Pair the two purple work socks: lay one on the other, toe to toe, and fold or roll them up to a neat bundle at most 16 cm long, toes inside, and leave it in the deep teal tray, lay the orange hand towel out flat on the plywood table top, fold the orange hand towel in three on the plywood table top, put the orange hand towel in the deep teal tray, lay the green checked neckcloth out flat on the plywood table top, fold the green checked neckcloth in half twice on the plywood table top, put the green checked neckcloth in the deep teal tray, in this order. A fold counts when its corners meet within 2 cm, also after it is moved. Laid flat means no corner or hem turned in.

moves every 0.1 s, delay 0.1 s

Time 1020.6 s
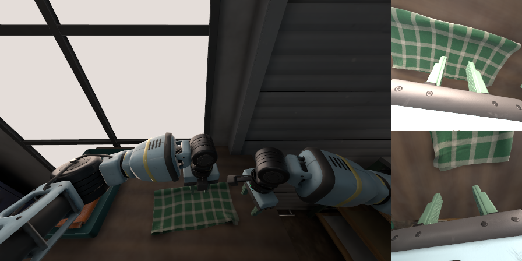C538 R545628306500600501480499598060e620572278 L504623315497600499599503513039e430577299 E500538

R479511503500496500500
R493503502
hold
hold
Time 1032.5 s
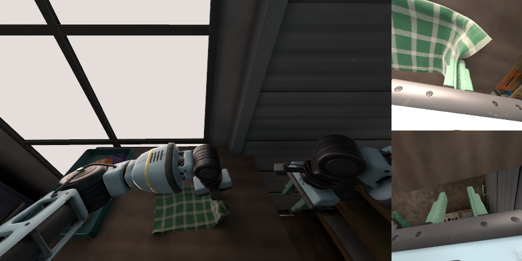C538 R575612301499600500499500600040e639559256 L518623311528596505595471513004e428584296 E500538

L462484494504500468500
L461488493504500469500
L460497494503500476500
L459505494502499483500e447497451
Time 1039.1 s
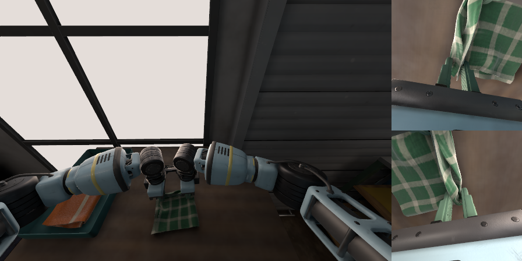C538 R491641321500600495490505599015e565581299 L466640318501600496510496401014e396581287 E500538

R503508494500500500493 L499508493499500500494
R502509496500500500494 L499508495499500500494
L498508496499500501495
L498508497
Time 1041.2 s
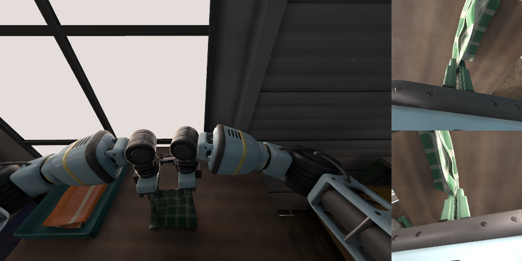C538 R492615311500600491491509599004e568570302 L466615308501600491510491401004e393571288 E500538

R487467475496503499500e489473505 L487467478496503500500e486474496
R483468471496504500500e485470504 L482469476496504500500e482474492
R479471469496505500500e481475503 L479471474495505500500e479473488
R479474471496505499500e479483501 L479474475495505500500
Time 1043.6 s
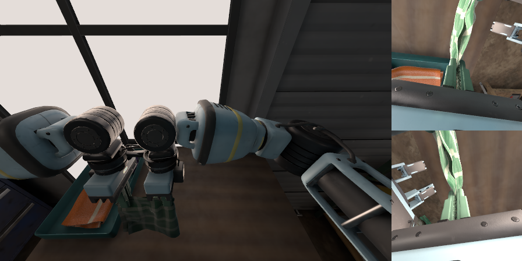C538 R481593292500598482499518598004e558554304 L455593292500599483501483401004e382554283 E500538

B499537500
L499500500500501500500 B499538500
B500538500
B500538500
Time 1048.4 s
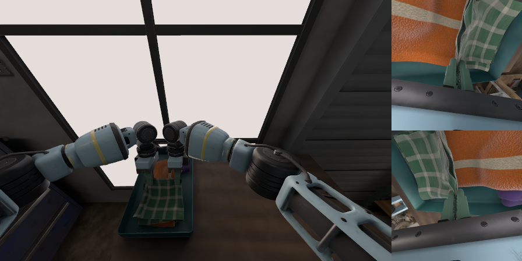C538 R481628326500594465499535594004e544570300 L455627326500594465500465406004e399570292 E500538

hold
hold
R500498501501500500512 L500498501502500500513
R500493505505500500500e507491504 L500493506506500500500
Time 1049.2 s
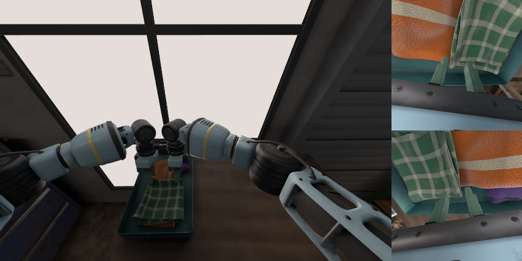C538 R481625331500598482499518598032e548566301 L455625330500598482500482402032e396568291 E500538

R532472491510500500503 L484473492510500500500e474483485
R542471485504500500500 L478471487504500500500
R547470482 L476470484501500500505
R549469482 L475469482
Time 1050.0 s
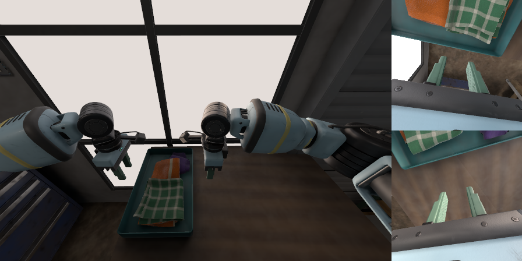C538 R512602322499600501500499600038e588553301 L439601321500600501500501400040e376556277 E500538

hold
hold
R500500499
hold
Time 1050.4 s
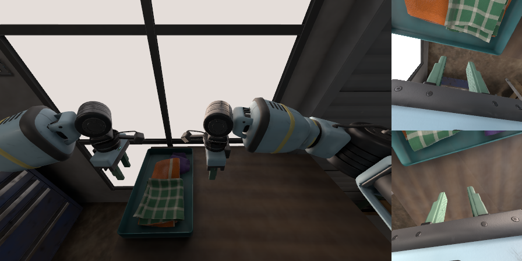C538 R513601321500600500500500600041e588553300 L438601321500600500500500400040e376556277 E500538

L500500500
hold
R500500500500500500497 L500500500500500500503
R495506496500499500500 L500504495501490501500
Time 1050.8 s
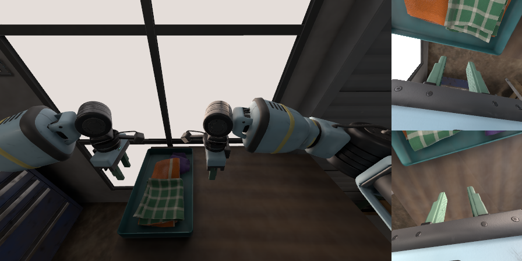C538 R513601321500600500500500600041e588553300 L438601321500600500500500400041e376556277 E500538

R489513490 L499511488502476503500
R485517487500498500500 L498515484503468504500
R484517487500498500497 L498514483504465504505
R485517488 L498514484504465504500e497503496
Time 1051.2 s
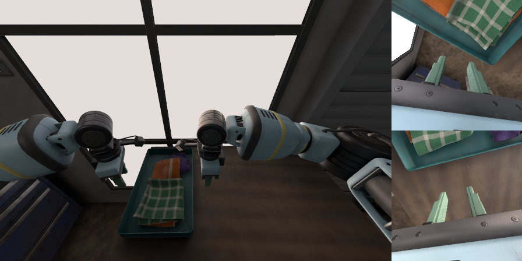C538 R508607317500600500498500600035e585556301 L438606316495600503535504407048e375558275 E500538

R486516487499499500500 L499514484504465504500e499503498
R487516487499498500500 L499514484504465504500e500506499
R486517488500498501497 L499515484503465504504e500508500
R485516488 L498514485503466503500
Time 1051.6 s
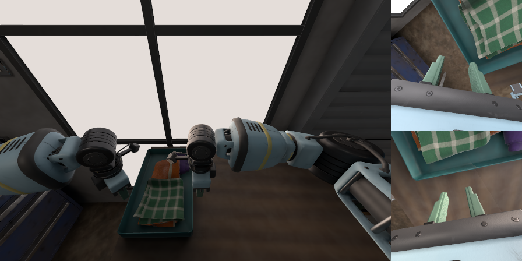C538 R502614312500600499496501600032e580560302 L437612309488599504577512437052e374560274 E500538

R485517487500499500500 L499514484504465504503
R485517487500498500500 L499514483504465504500
R485518487500498500500 L499515483504466504500
R490512491 L498511488502476503500
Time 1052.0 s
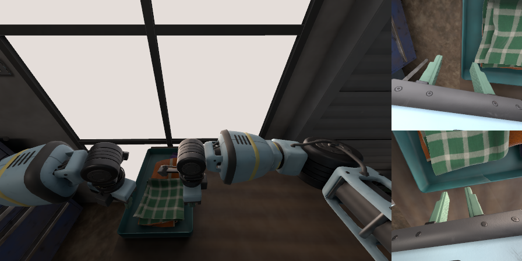C538 R496622306500600500493500600032e575564302 L437618302481598502597519485055e375564274 E500538

R496505496 L499504495501489501500
hold
hold
hold
hold
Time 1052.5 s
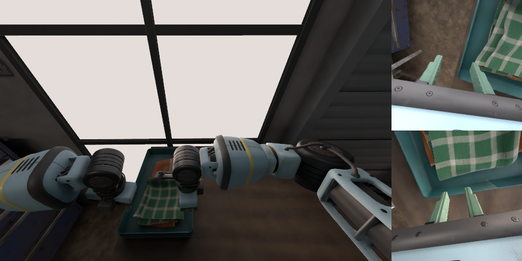C538 R494624304500600500493500600032e572566302 L437620300479598500598521500055e375566274 E500538

R499506499 L498507500
R498513497 L496514499
R498517497 L496517499
R498517498 L497515500
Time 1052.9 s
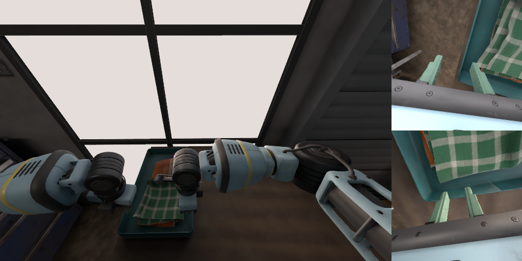C538 R493627303500600500493500600032e571568302 L436624299479598500598521500055e375567273 E500538

R499517499 L498515500
R499517500e498505499 L499515500e500502499
R499517500 L500514500
R499515500 L501513500
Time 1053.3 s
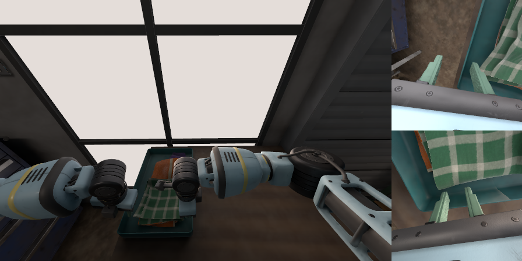C538 R493635303500600500493500600032e571571301 L435630300479598500598521500055e374569272 E500538

R498511500 L502509500
R496505500 L504504500
R496501500 L505501500
R497500500 L505501500
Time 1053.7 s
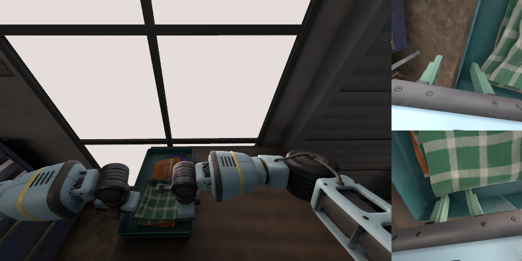C538 R491639303500600500493500600032e569574301 L436633299479598500598521500055e375571273 E500538

R499500500500500500497 L506500500
R499500500 L506500500
L505500500
L504500500
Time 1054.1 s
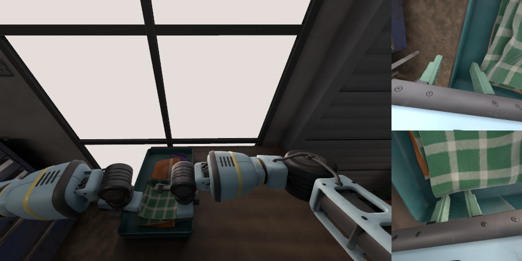C538 R491639303500600500493500600029e568574301 L438634300479598500598521500055e377572274 E500538

L504500500
R499500500 L504500500
L503500500
R500500500
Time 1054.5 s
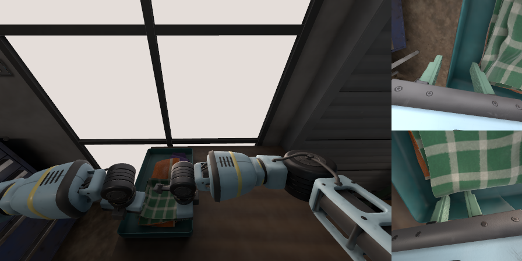C538 R490639303500600500493500600029e568574301 L440634300479598500598521500055e378573275 E500538

hold
hold
L495499500
L491499500
L489499500
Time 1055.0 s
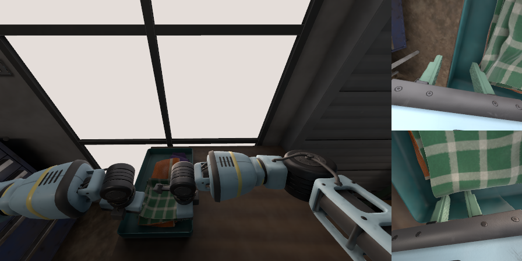C538 R491639303500600500493500600029e568574301 L439633299479598500598521500055e378572275 E500538

L489497500
L492491500
L495484500
L497479501
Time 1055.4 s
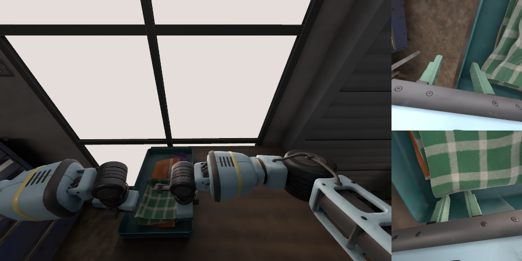C538 R491639303500600500493500600029e568574301 L435631299479598500598521500055e375571272 E500538

L499479500
L500487500
L500496500499500500500
hold
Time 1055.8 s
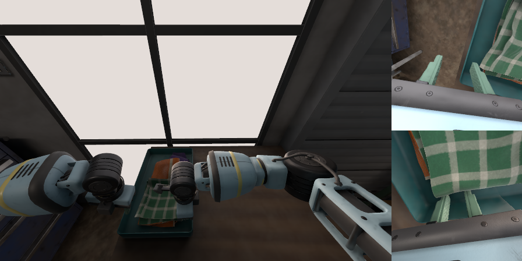C538 R491639303500600500493500600029e568574301 L435624299479598500598521500055e374567272 E500538

hold
L506498500500500486484
L513497500500500473471
L515498499501500469500e476493464
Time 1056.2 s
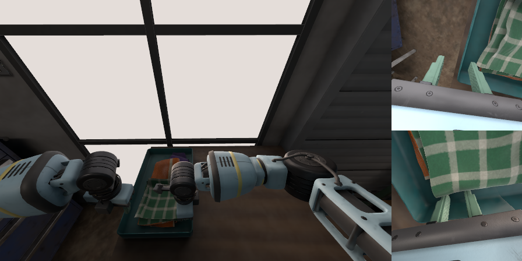C538 R491639303500600500493500600029e568574300 L436623300493600499600507500041e372567270 E500538

L518502499501500471486e480495468
L518506500500499474500
L516509500500499479500
L510506500500500487500
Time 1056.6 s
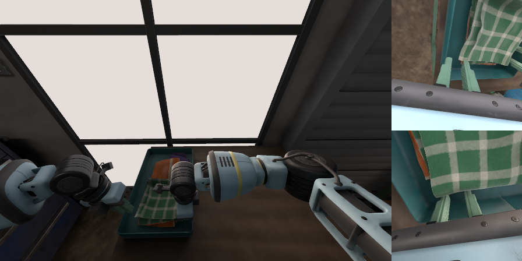C538 R491639303500600500493500600029e568574301 L444624299532595500595468500020e363565256 E500538

L504502500500500495500
hold
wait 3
L500501499
hold
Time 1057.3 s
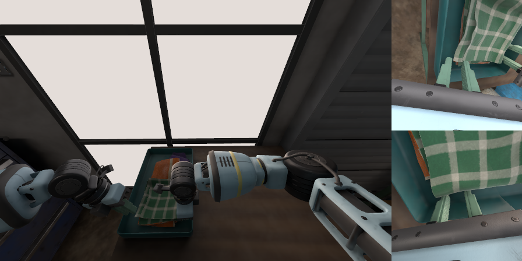C538 R491638303500600500493500600029e568574301 L445625299540592500592460500020e362566253 E500538

hold
hold
L502505500
L504509500
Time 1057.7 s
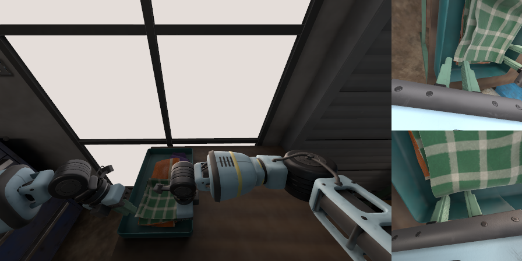C538 R491638303500600500493500600029e568574301 L446626299539592500592461500020e362566253 E500538

L505511500
L505511500
L505511500
L504511500500500501495
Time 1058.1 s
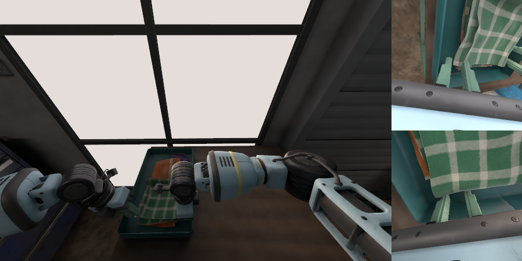C538 R491638303500600500493500600029e568574301 L448631299539592500592461500020e363569255 E500538

L504506501
L503501501500500500493
L503499500
L503499500500500500497
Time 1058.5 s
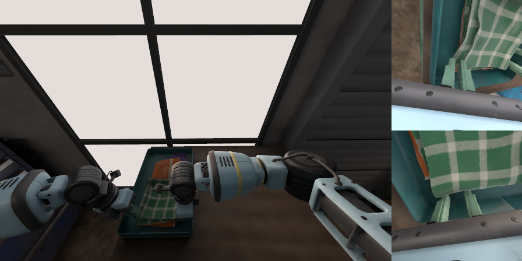C538 R491638303500600500493500600029e568574301 L449633299539592500592461500009e365570256 E500538

L503499500
L503499500
L503499500
L502499500
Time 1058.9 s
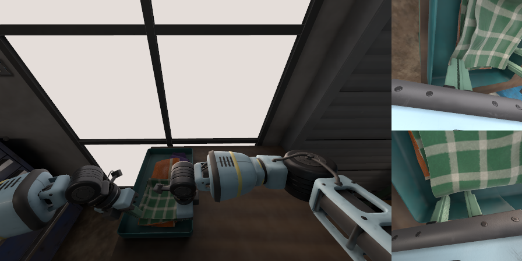C538 R491638303500600500493500600029e568574301 L451632299539592500592461500001e365571257 E500538

L501497500
L500496500
L500497500
hold
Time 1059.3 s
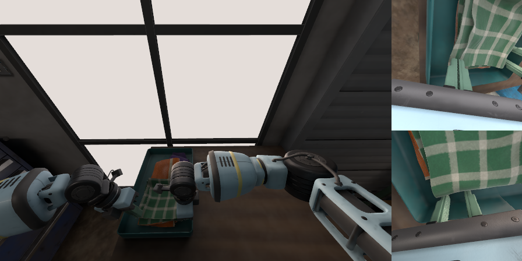C538 R491638303500600500493500600029e568574301 L451631299539592500592461500001e365571258 E500538

L500500500500500500495
L500500500
hold
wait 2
L494493500500500500517
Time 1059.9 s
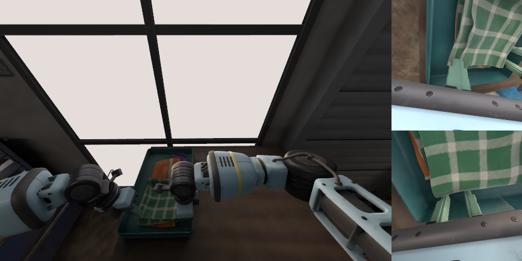C538 R491638303500600500493500600029e568574301 L451631299539592500592461500000e365571258 E500538

L489487500500500499536
L493489500
L499497500500500500526
L504505500
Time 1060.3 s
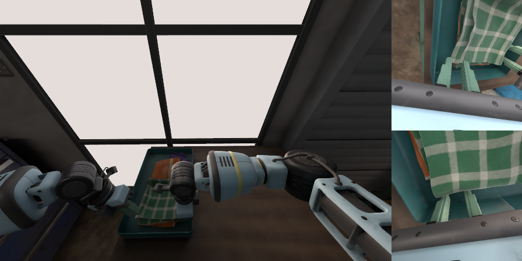C538 R491638303500600500493500600029e568574301 L448627299540592500592460500026e364568255 E500538

L506510500
L506512500
L506510500500500500494
L506506500
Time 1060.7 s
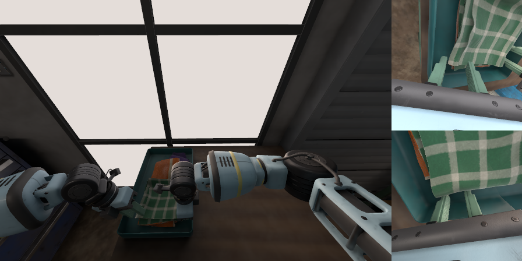C538 R491639303500600500493500600029e568574301 L450631299539592500592461500038e365570257 E500538

L507503500500500500492
L504499500
L501496500
L500496500
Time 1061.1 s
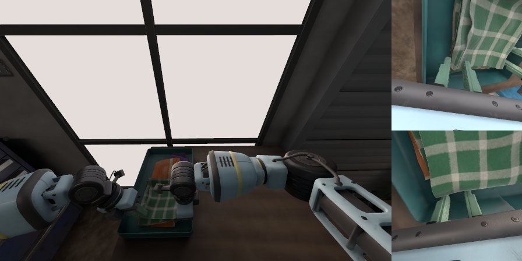C538 R491638303500600500493500600029e568574301 L453632299539592500592461500024e366572258 E500538

hold
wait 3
L500499501
hold
hold
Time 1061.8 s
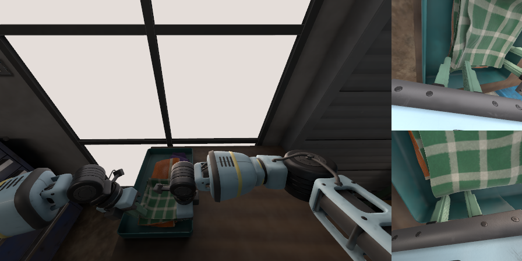C538 R491638303500600500493500600029e568574301 L453631299539592500592461500024e366572259 E500538

hold
L497499500
L494497500
L492497500
L491497499
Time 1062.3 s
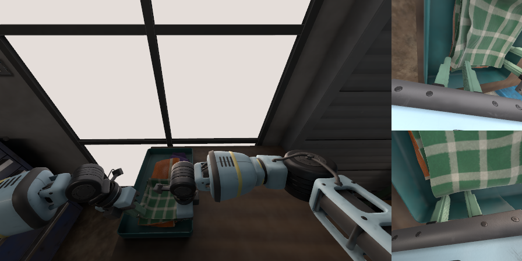C538 R491638303500600500493500600029e568574301 L451630300539592500592461500024e365571258 E500538

L491491500
L492484500
L492479500e495486495
L493477500500500500504
